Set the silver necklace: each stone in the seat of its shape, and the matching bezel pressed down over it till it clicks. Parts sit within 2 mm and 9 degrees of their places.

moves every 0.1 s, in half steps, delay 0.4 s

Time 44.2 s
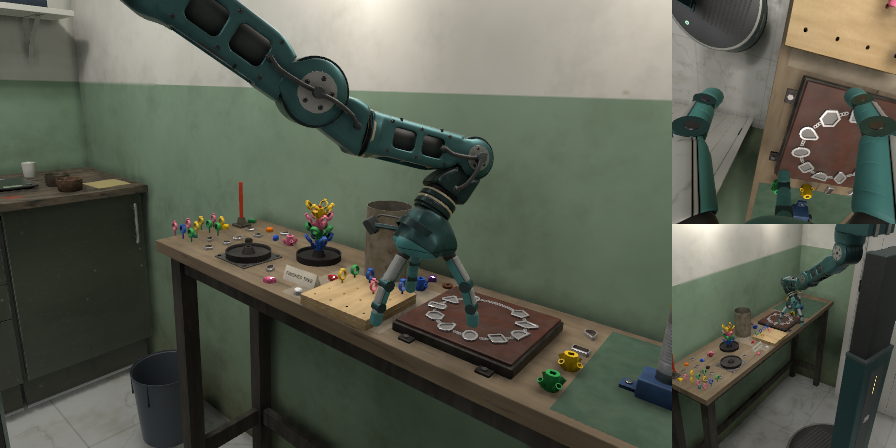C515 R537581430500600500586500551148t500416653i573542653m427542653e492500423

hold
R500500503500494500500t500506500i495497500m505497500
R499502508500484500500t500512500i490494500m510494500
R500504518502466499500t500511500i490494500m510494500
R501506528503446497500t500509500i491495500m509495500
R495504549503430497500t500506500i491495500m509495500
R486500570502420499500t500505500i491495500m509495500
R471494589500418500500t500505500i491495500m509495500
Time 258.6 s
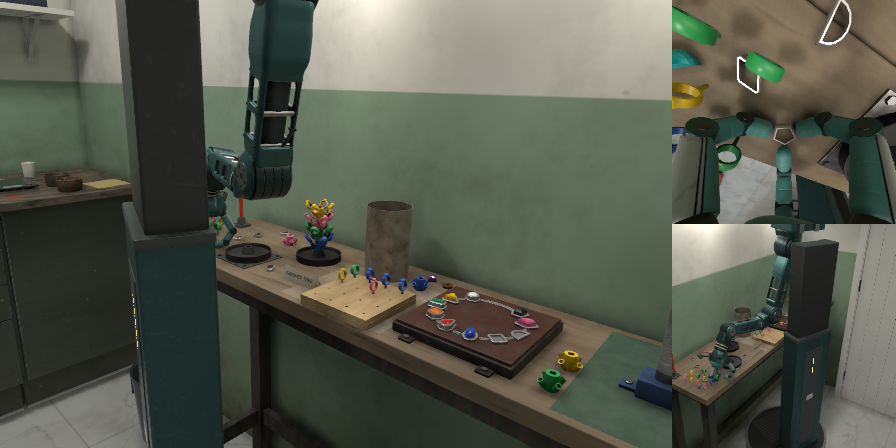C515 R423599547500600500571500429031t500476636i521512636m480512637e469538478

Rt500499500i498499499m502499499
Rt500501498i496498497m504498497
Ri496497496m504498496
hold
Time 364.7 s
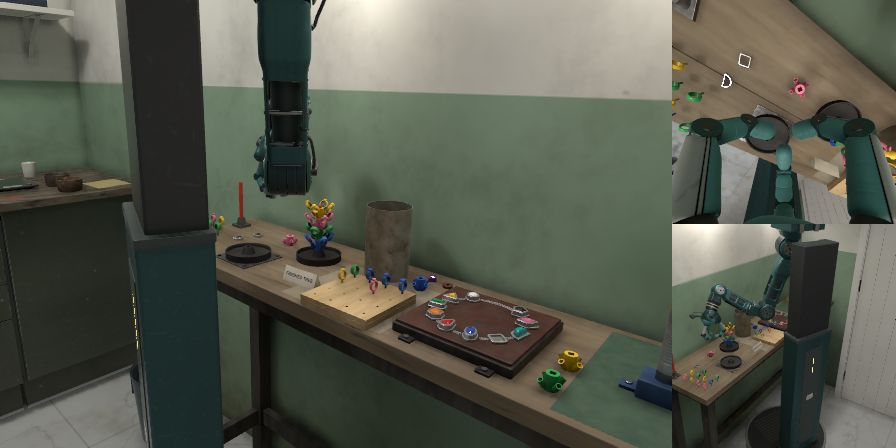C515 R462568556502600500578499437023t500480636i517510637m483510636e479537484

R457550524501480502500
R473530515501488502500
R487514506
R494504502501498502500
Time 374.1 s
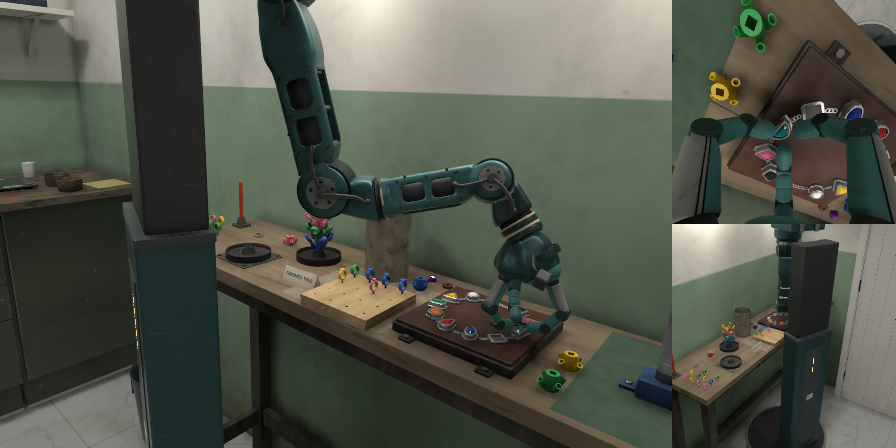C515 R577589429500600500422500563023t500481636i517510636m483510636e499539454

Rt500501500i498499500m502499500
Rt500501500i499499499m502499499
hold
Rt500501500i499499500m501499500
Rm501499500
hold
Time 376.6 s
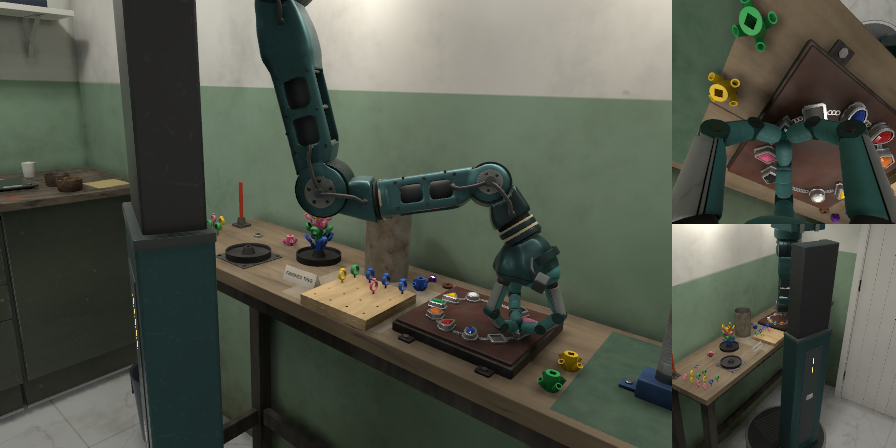C515 R577591429502600500422502563009t500487635i511506635m489506635e499539454

R498510501i500500502m501500502
R498490501t500500501i500500501m500500501
R498476501t500500499i501500499m499500499
R498466504500498500500t500499499i501501499m499501499
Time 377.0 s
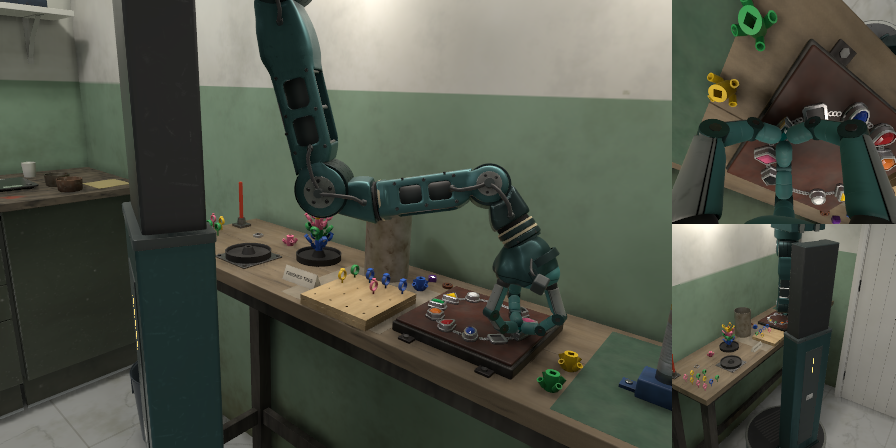C515 R577592429502600499422502563009t500487633i511506633m489506633e499539454

R491460521500494500500t500492501i507504501m493504501
R486462541498490501500t500486502i512507502m488507502
R481474569497488500500t500482504i516509504m484509504
R476486595497486500500t500484508i517510511m483510511
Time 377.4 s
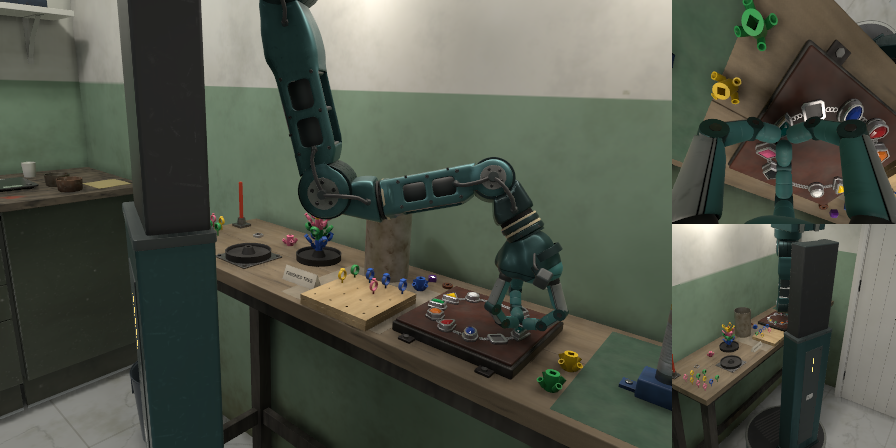C515 R577588429500600500422500563009t500487634i511506634m489506634e499539454

R469494608494484500500t500482516i516509516m484509516
R466498614492484499500t500482513i515508512m485509512
R466502617487484500500t500482508i516509507m484509507
R467502615482484500500t500485502i516509502m484509502
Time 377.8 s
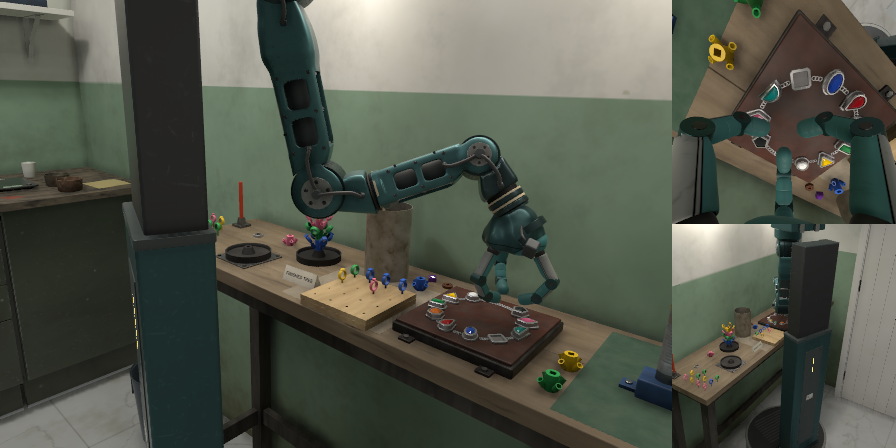C515 R573582441500600498418501557040t500471637i524514637m476514637e496540456

R471504610477486498500t500484500i517510501m483510501
R474504602476486500500t500481499i517510500m483510500
R479502579482490500500t500480500i516509500m484509500
R485502553490494501500t500481500i516509500m484509500
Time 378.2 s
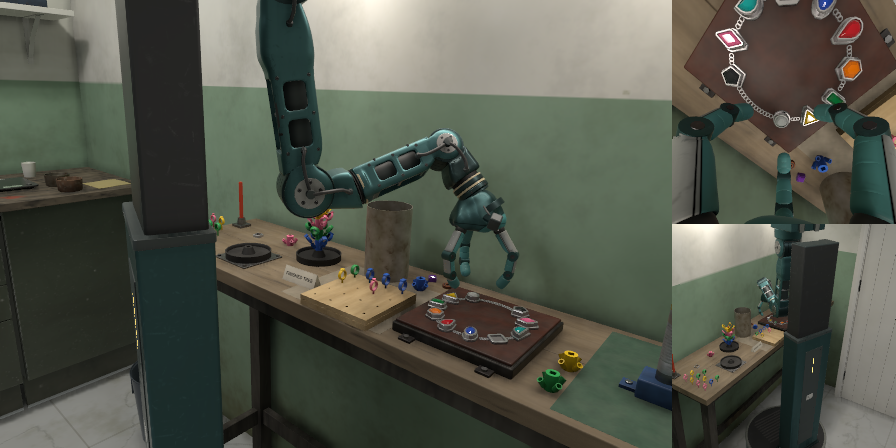C515 R566581466502599489411506546085t500448653i544525652m456525652e489541460

R492502528496496501500t500489501
R496500511t500494500
hold
hold
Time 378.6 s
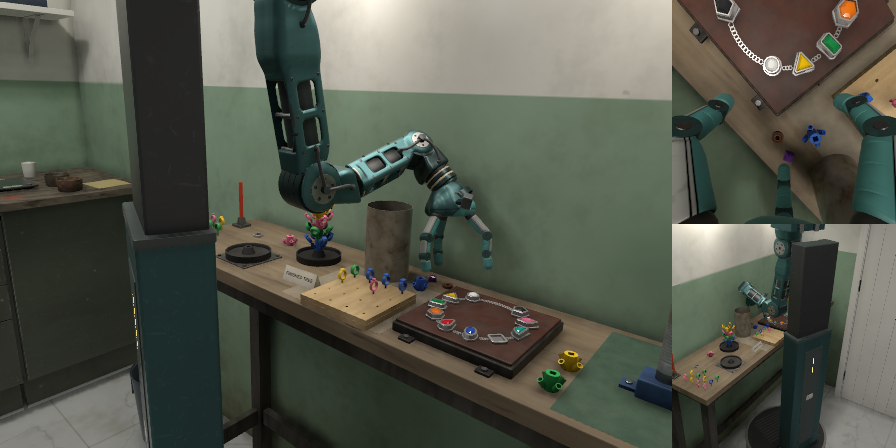C515 R561581485505596473408514536133t500425653i565537653m435537653e490540466

R501500502
hold
hold
hold
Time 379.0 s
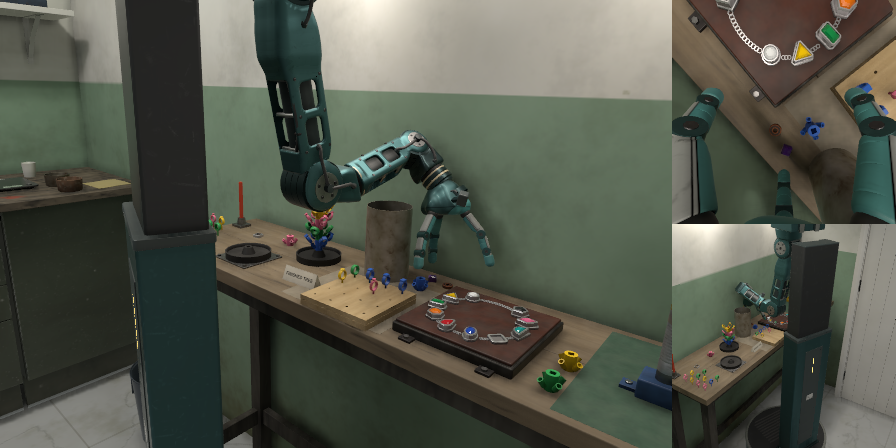C515 R560581487504596473407514535148t500416653i573542653m427542653e491540467

hold
hold
hold
hold
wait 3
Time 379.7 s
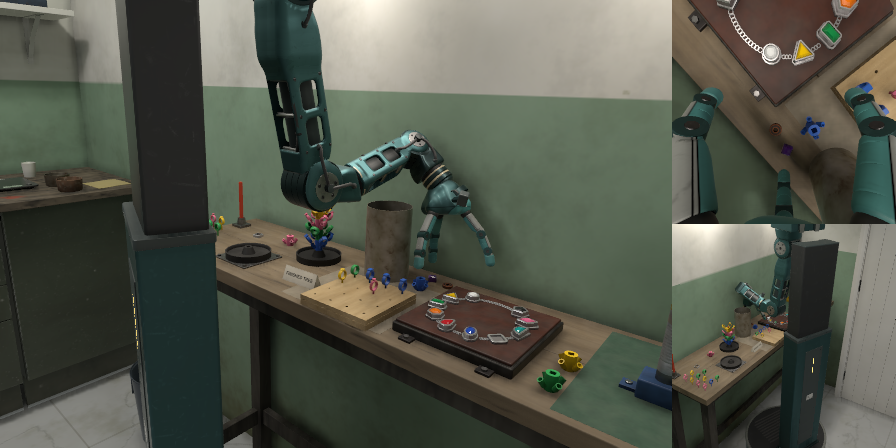C515 R560581487504596473407514535148t500416653i573542653m427542653e491540468

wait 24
R499508498
R499516498
R500522500
R500526500
R500522500
R500518500
R500512500
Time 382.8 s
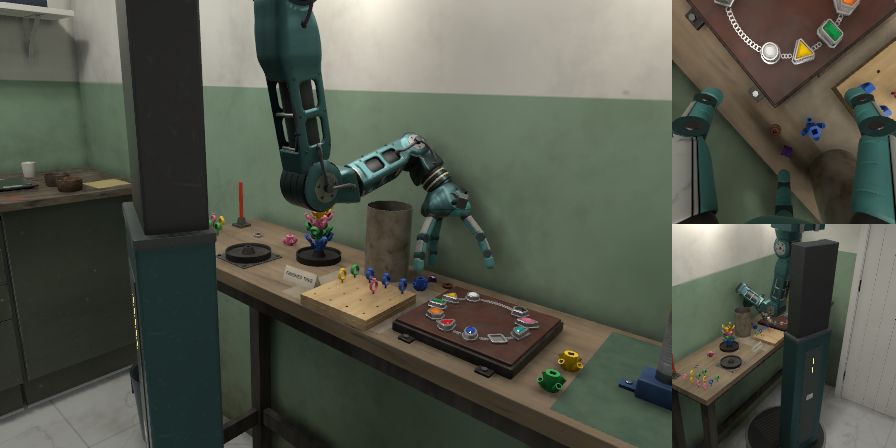C515 R560583487504596473407514535148t500416653i573542653m427542653e491540467

R499508498
R499504493
R500500487
R500498484
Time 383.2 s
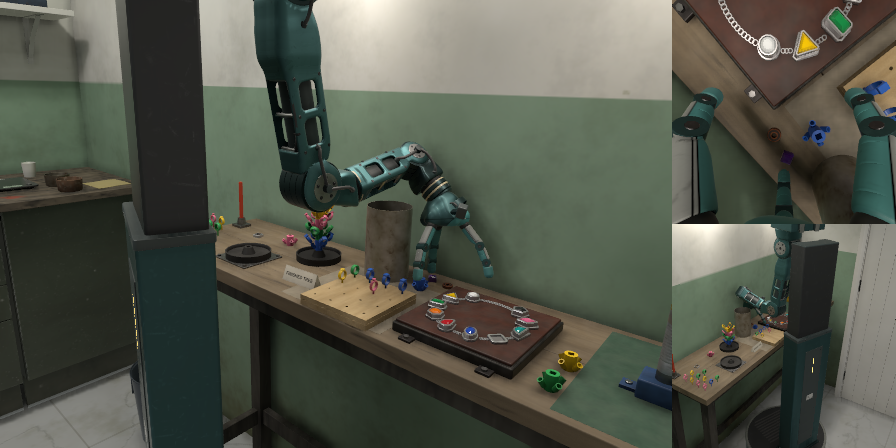C515 R560588487504596473407514535148t500416653i573542653m427542653e491540467

R500500482
R500500482
R498500483
R498500483
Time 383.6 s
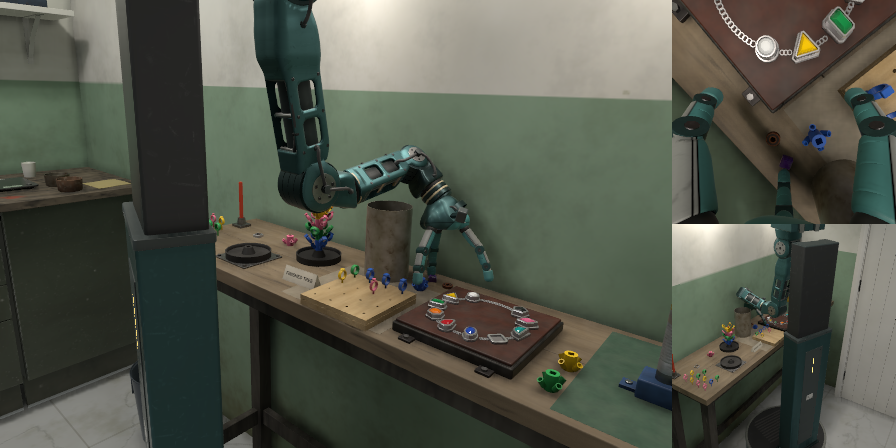C515 R560589486504596473407514535148t500416653i573542653m427542653e490540466

R500500484
R500500484
R500500484
R499500490
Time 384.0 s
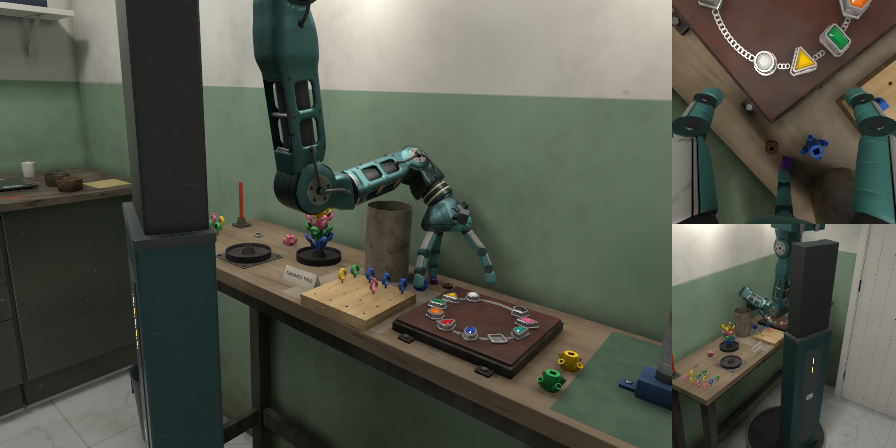C515 R560589482504596473407514535148t500416653i573542653m427542653e488540464

hold
hold
hold
R497500505
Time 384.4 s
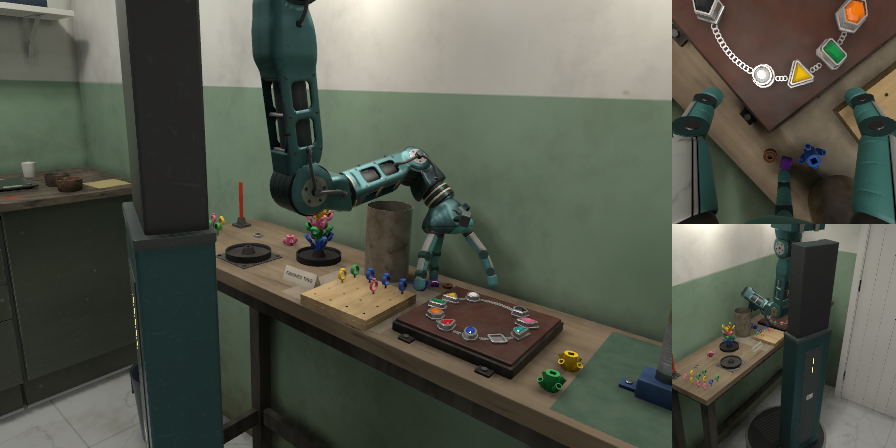C515 R560589478504596473407514535148t500416653i573542653m427542653e487541463

R494500508
R494500508
R495500504
R499500496
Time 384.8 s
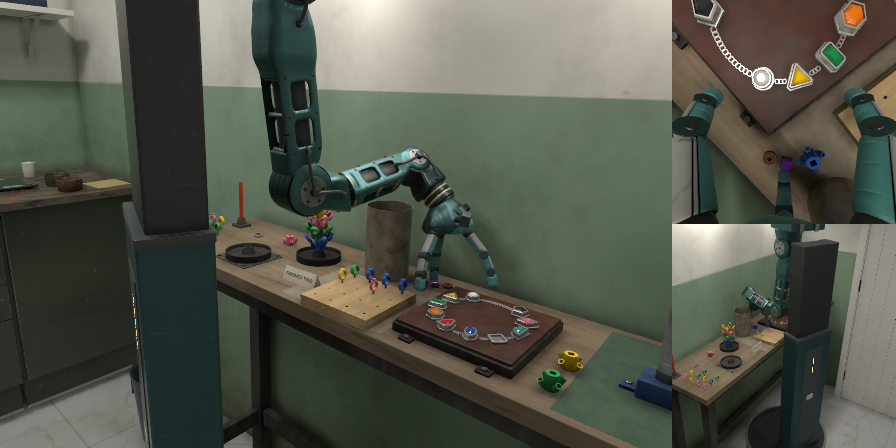C515 R560589478504596473407514535148t500416653i573542653m427542653e487541463

R501500489
R503500485
R503500485
R503500485
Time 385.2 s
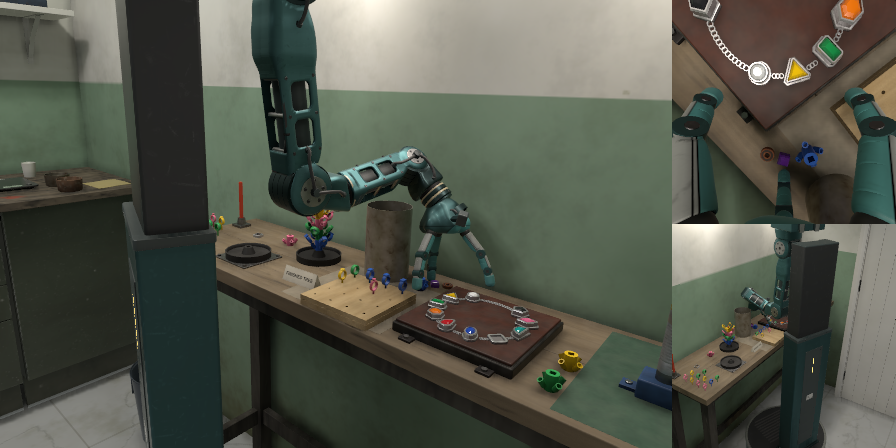C515 R559589479504596473407514535148t500416653i573542653m427542653e486541463

R504500486
R502500490
hold
hold
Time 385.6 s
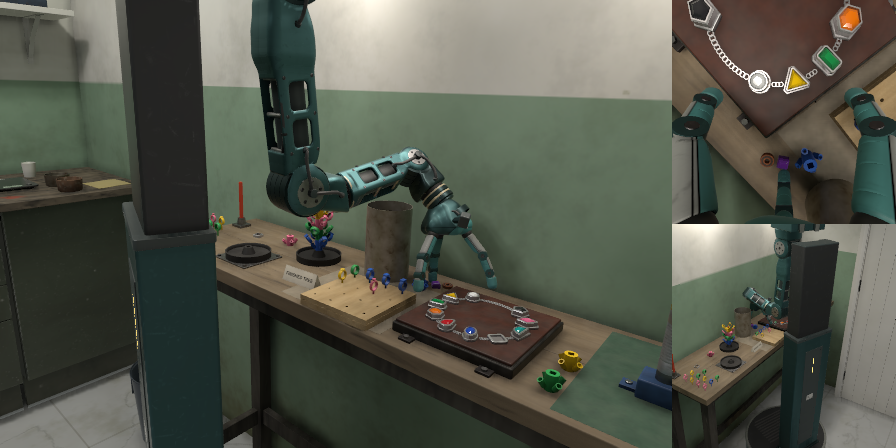C515 R559589477504596473407514535148t500416653i573542653m427542653e485541462

hold
R497500505
R494500508
R497500503
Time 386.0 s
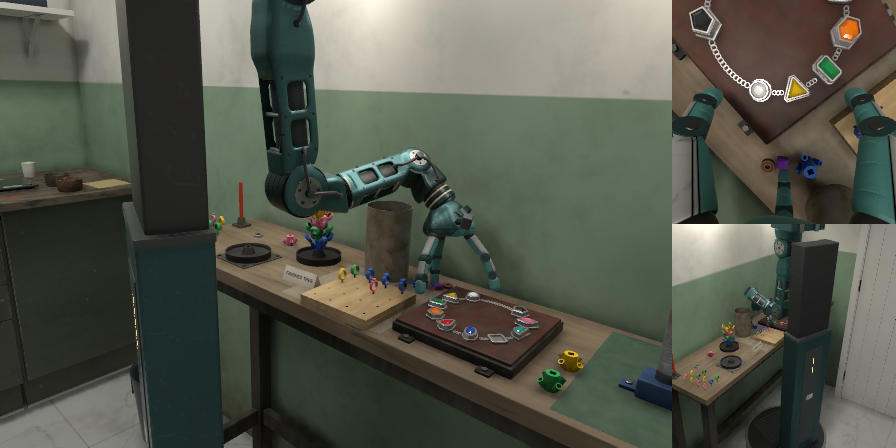C515 R559589474504596473407514535148t500416653i573542653m427542653e485541461

R502500493
R505500488
R505500485
R507498486
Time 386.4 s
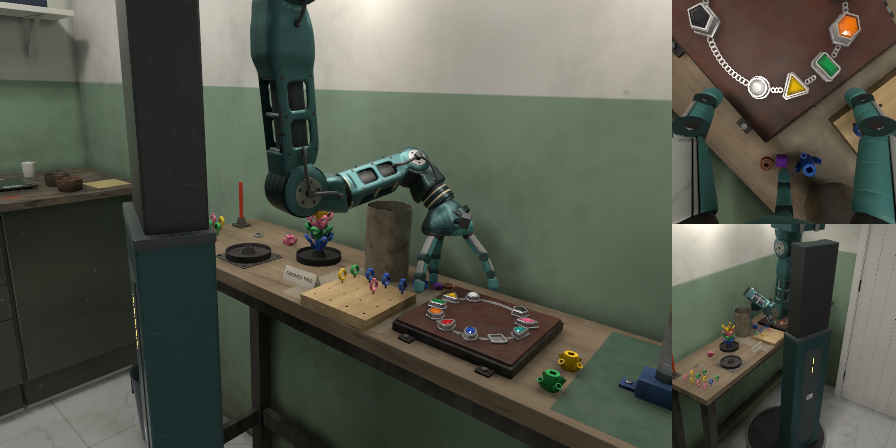C515 R559589475504596473407514535148t500416653i573542653m427542653e485541461

R505498488
hold
hold
R500500500
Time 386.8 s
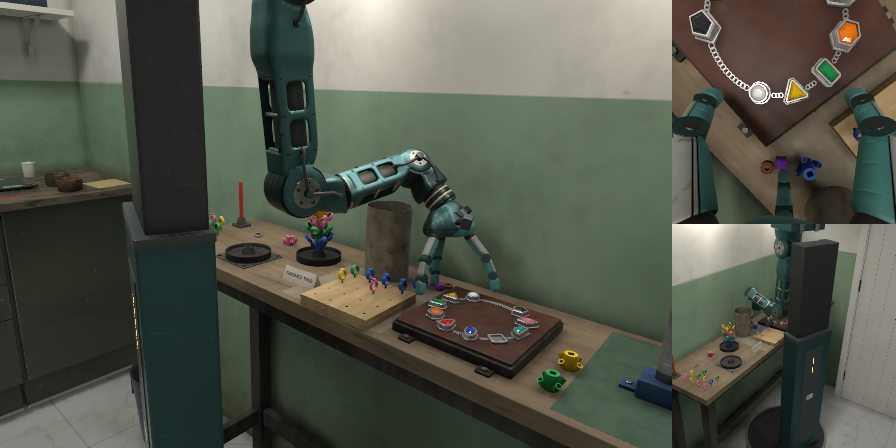C515 R559589473504596473407514535148t500416653i573542653m427542653e484541461

hold
hold
R500496503
R500490503
R500478503
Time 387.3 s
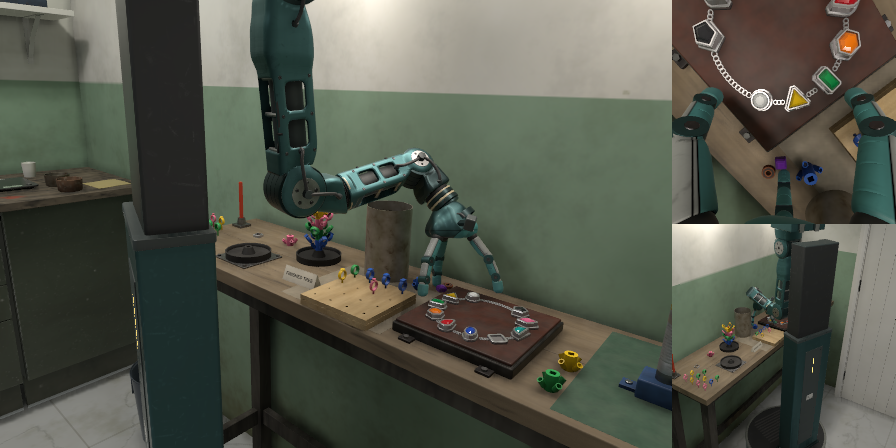C515 R560589472504596473407514535148t500416653i573542653m427542653e484541460

R498472501503498503500t500503500i498499500m502499500
R498478510514494507500t500509500i493496500m507496500
R497492521526488509500t500512500i490494500m510494500
R498508544532478509500t500510500i491495500m509495500
R498522562531472508500t500508500i491495500m509495500
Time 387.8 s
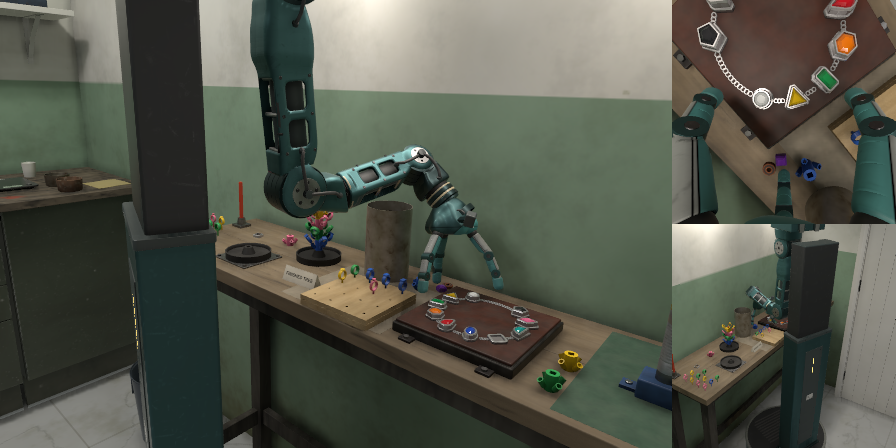C515 R560587472504596473407514535148t500416653i573542653m427542653e484541461

R497536558521474503500t500505500i491495500m509495500
R497540539511482501500t500505500i491495500m509495500
R497528518504490499500t500506500i491495500m509495500
R500512506t500507500i491495500m509495500
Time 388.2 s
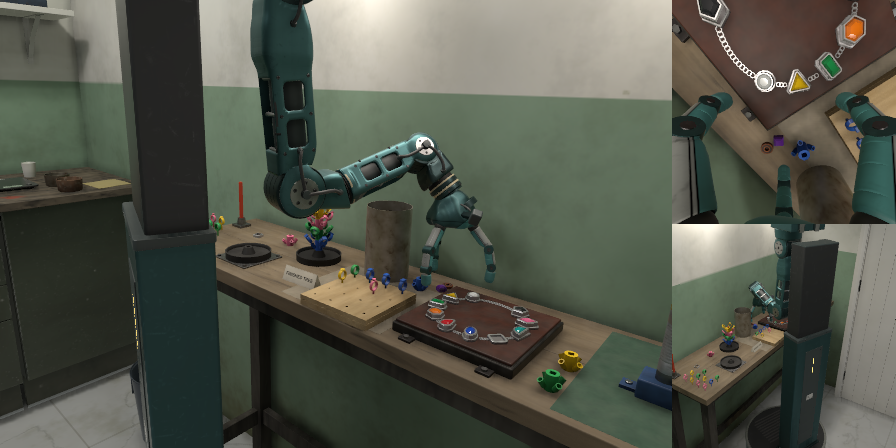C515 R560585478501599489404503527129t500428653i563536653m437536653e484541460

Rt500508500i490495500m509495500
R500502500t500508500i490494500m509495500
Rt500508500i490494498m510494498
Rt500508500i490494493m510494494
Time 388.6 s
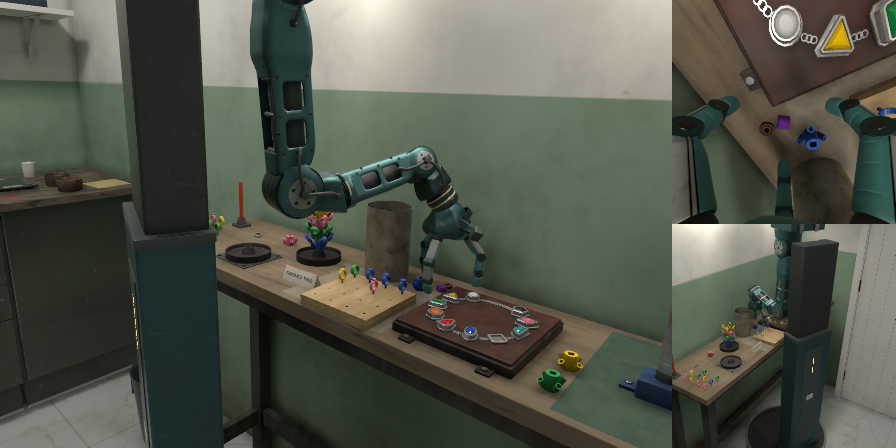C515 R559592487500600499401500513108t500435653i553530653m447530653e483541460

Rt500508500i490494488m510494489
Rt500509498i489494486m511494486
Rt500512492i490494490m510494489
Rt500512488i491495495m509495494
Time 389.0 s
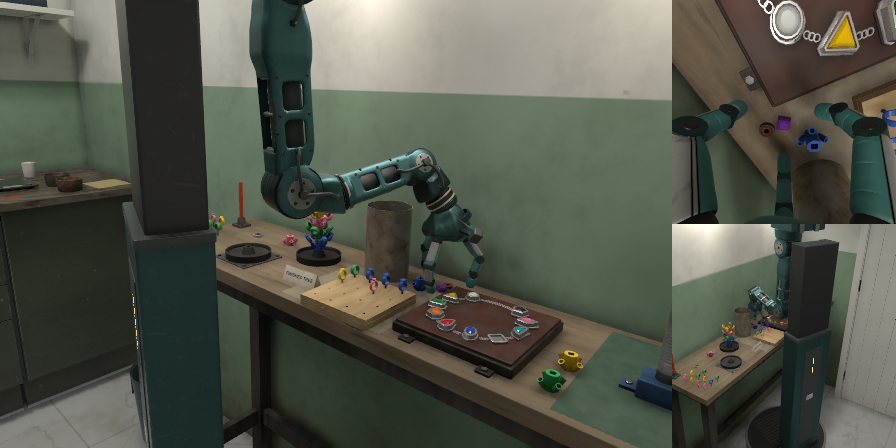C515 R559592487500600500401500513084t500445653i541524652m458524653e483541460

Rt500512486i493496498m508495498
Rt500511491m505497500
Rt500508495i497498500m503498500
Rt500506499
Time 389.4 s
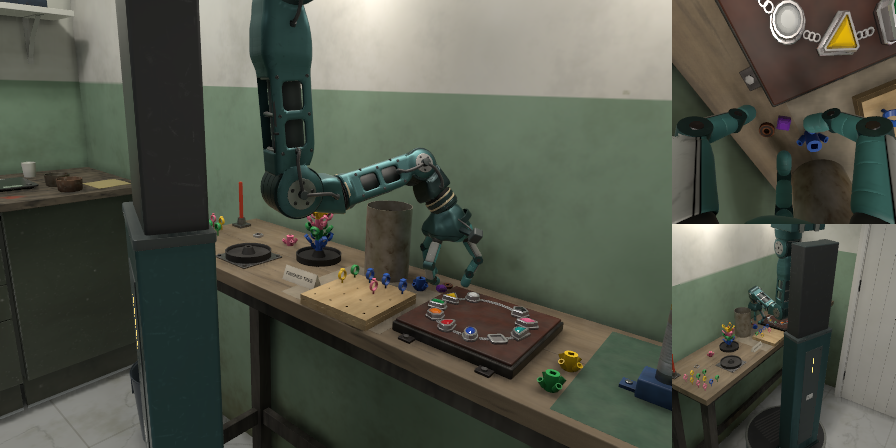C515 R559592487500600500401500513054t500457650i527516638m472516638e483541460

Rt500505500
Rt500499502
Rt500503500
hold
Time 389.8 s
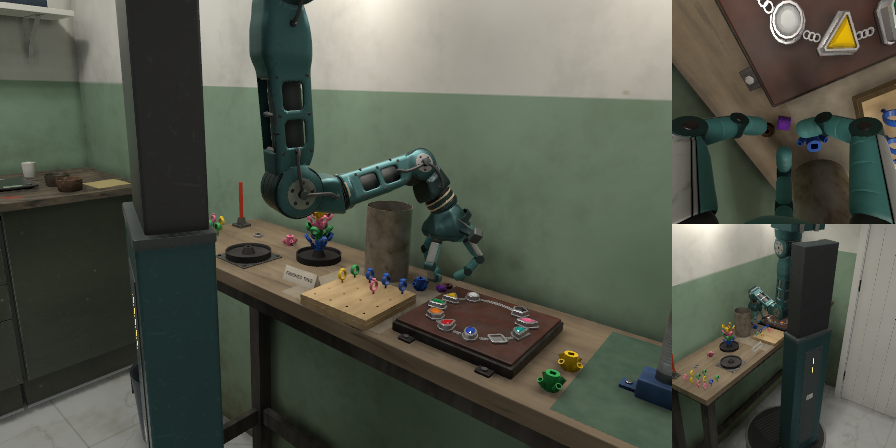C515 R559592487500600499401500513034t500471637i520512636m480512637e483541460

hold
hold
hold
hold
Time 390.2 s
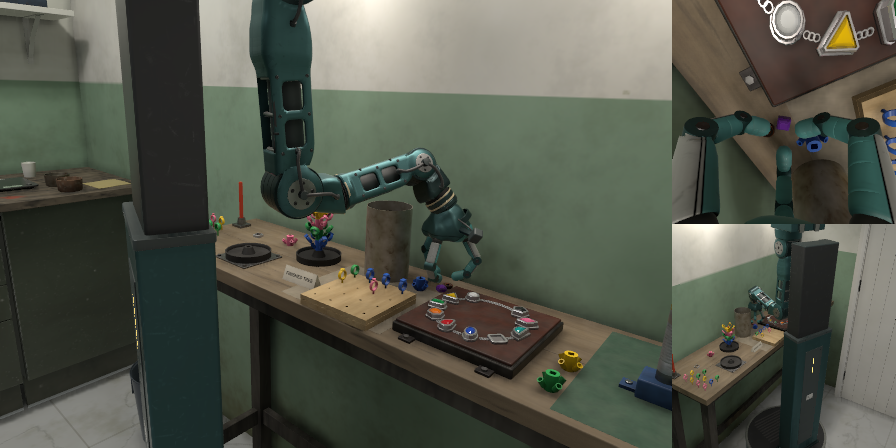C515 R559592487500600500401500513031t500474638i519511636m480511637e483541460

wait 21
R499512498500498500500
R499526498500496500500
R499530498
R500528500
R500520500
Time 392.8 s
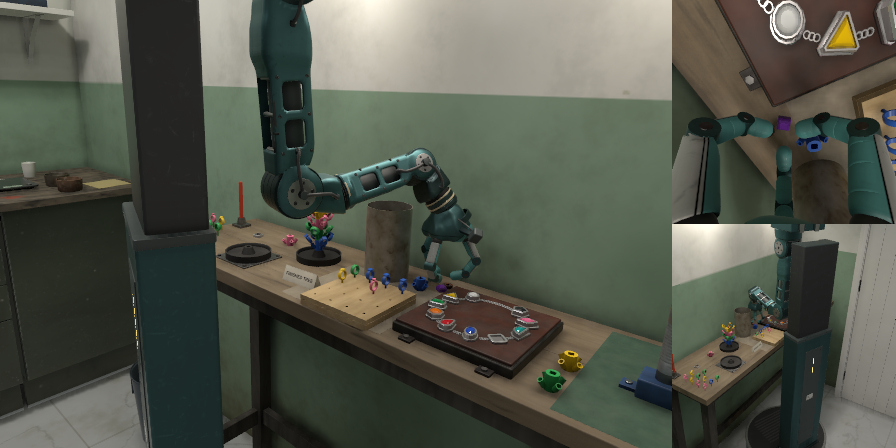C515 R559593487500600500401500513029t500477637i519511636m480511637e483541460

R501510502
R500504500
hold
Rt500502500i498499500m502499500
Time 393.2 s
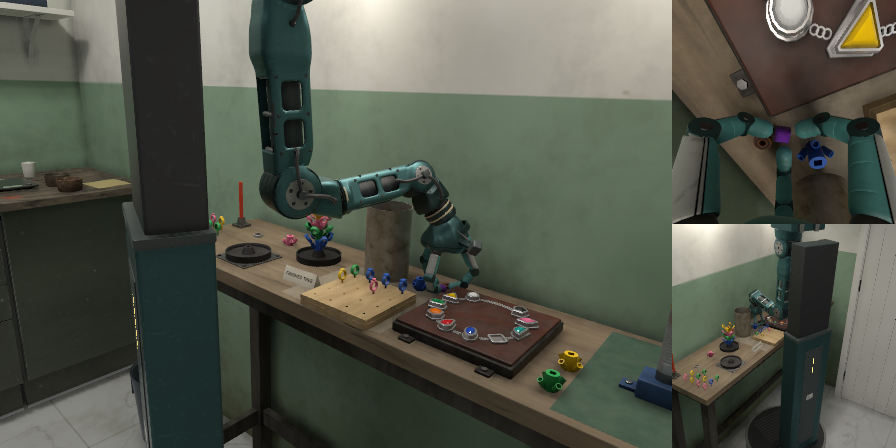C515 R559599487500600499401500511029t500477637i519511636m480511637e482541459

Rt500504500i496498500m504498500
Rt500504500i496498500
Rt500504500i496498500m504498500
Rt500504500i496498500m504498500
Rt500504500i496498500m504498500
Rt500500499i498499499m502499499
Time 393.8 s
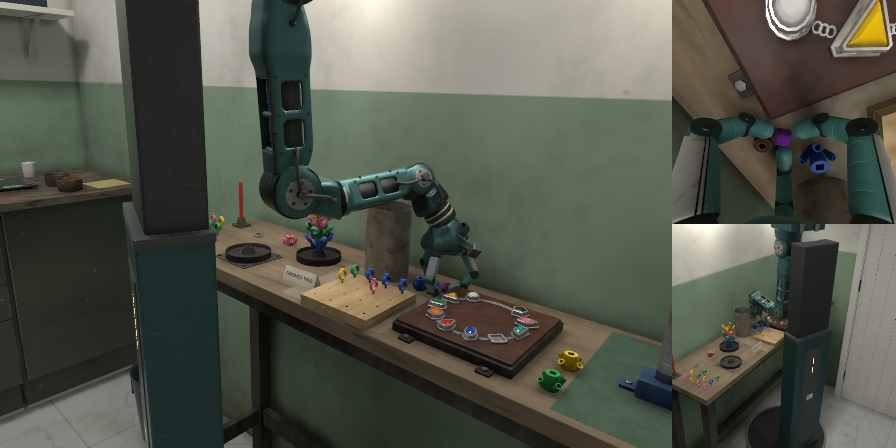C515 R559600487500600500401500511025t500479636i518510636m482511636e482541459

Rt500501498i497498497m503498497
hold
hold
Rt500501499
hold
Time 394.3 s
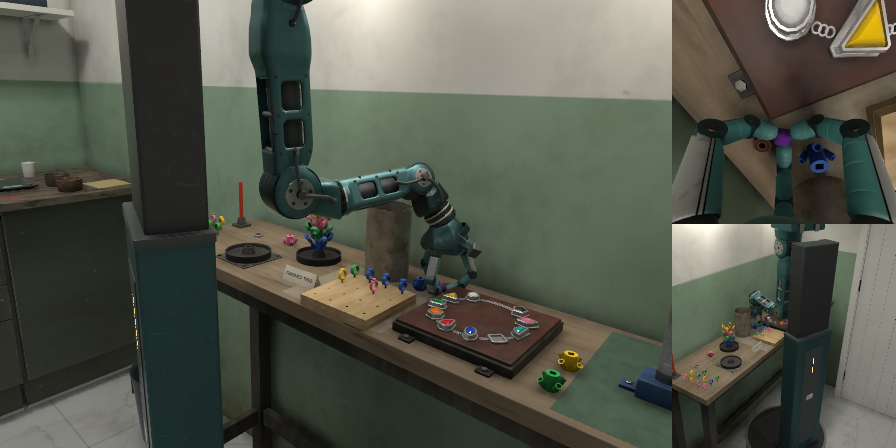C515 R559600487500600500401500511018t500483637i515509637m485509637e482541459

hold
R500488500
R500476500500502500500
R502468499502518499500
R502462496502538499500
R504462489502562496500
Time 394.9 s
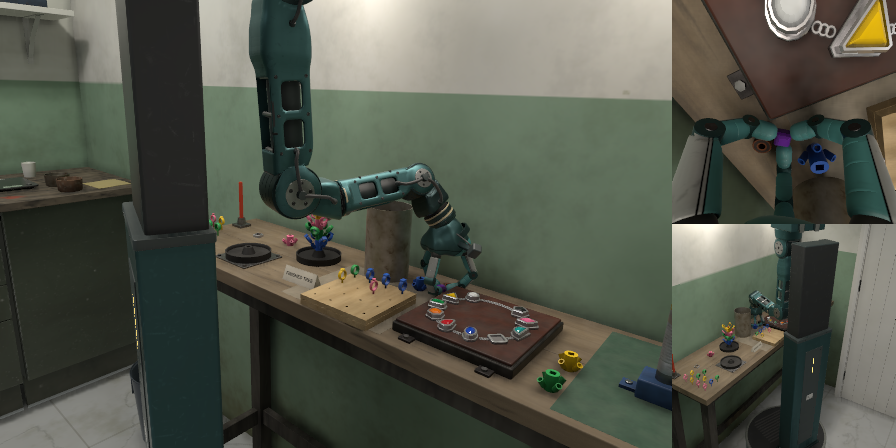C515 R559600487500600500401500511018t500482636i514508636m485509636e482541459

R506468482504578489500
R510474475507586483500
R512480468508586482500
R513484463511586480500
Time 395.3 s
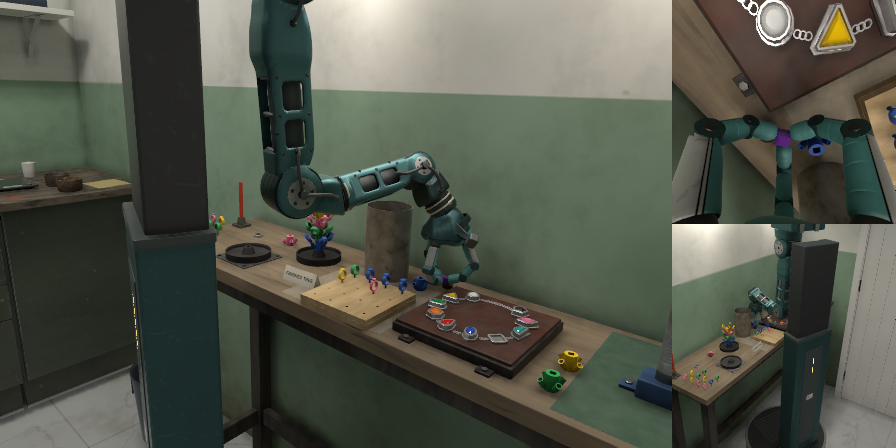C515 R559592486501600500405501531018t500482636i514508636m485509636e484541460

R513488460517586477500
R513492460522584476500
R513494460524582476500
R514492461527580474500
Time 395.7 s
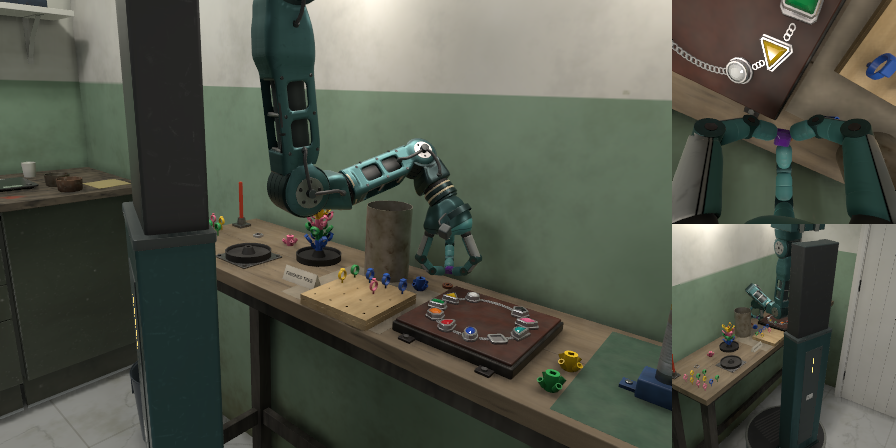C515 R561587481512599502436507577018t500482636i514508636m485509636e486541461

R514490461532580473500
R511490461536578474500
R511490464539576475500
R512490465543574476500
